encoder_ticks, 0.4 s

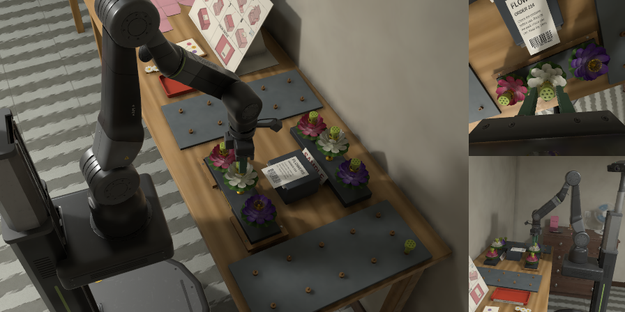R joints -10 22 112 0 46 -158, 402 -7 954, 0 0 -100, -21 -98 0, 34. Torso joints 466. Base. Camera 65 -868 2060, 23 61 -76, 94 -34 0
1937,2294,3328,2048,2570,246,34,466,0,0,2048

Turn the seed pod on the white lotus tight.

1937,2294,3329,2048,2569,122,13,466,0,0,2048
